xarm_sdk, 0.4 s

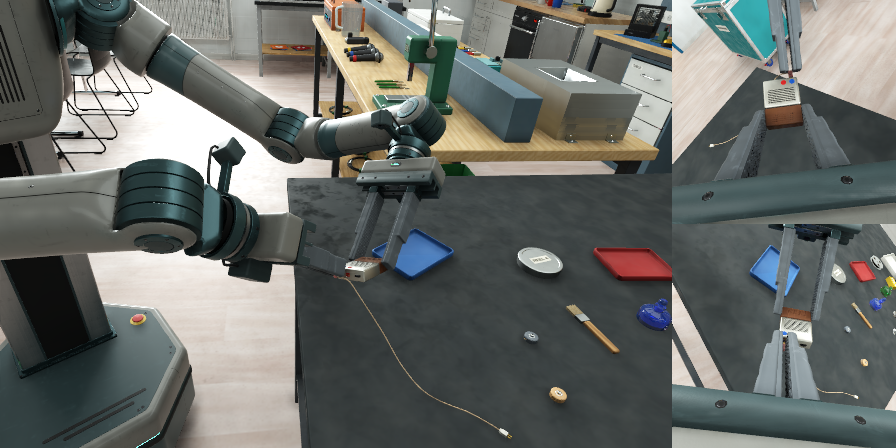R 724 294 129, 4 79 -61, 89 25 38, 5. L 728 369 111, 40 -75 -52, -91 -25 -34, 45. Camera 1070 -23 498, -62 57 -54, 65 76 5
right.set_servo_cartesian([724.2, 293.7, 128.9, 148.0, -43.7, 129.0])
right.set_gripper_position(33)
left.set_servo_cartesian([728.1, 369.3, 111.4, -147.2, -51.5, -101.5])
left.set_gripper_position(299)

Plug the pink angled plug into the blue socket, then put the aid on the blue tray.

right.set_servo_cartesian([721.6, 304.5, 126.8, 147.8, -43.9, 129.3])
right.set_gripper_position(0)
left.set_servo_cartesian([728.2, 366.8, 112.4, -146.9, -51.9, -101.9])
left.set_gripper_position(235)
